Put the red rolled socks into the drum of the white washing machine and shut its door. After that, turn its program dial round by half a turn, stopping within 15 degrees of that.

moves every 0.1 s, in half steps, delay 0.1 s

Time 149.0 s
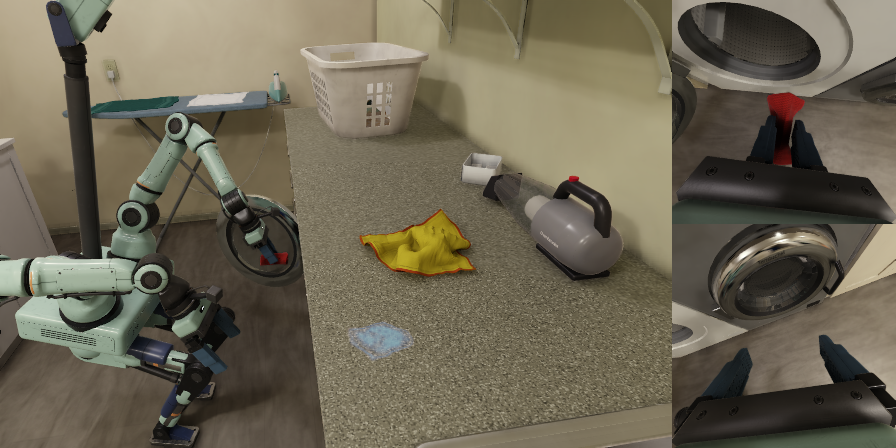C528 R436667419550587497494500400094e333609410 L442690545542591502505500400025e376589585

R498522499e498534495 L498520499e496522498
Re500520496 L498512499e498512499
Le501504498
L500502500
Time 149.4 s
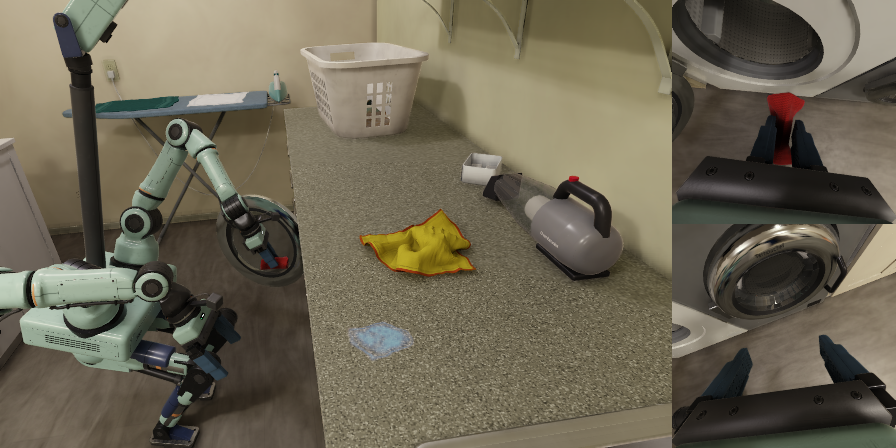C528 R436670419550587497494500400094e333613409 L442693545542591502505500400025e375592585

hold
hold
L512518507500500496500
L526536515499500491500
L547560528501500487500
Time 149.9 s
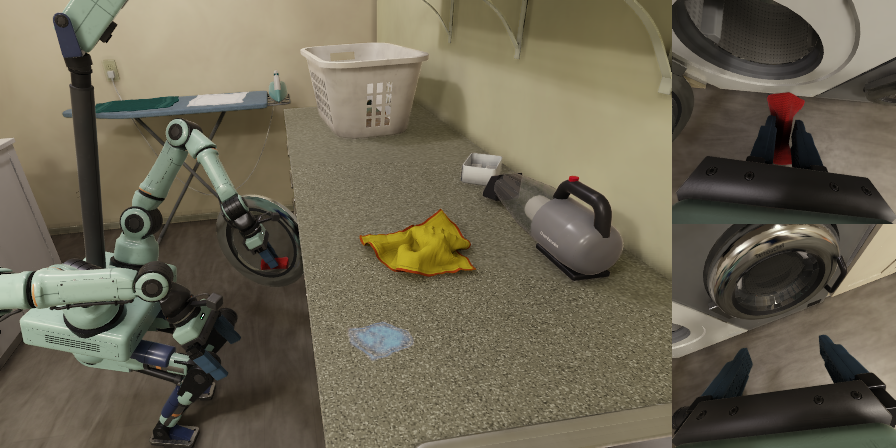C528 R436670419550587497494500400094e333614409 L442693546543590502505500400025e376592584

L562574534501500481500
L570588540500500478500
L572592541499500476500
L573594543499500476500
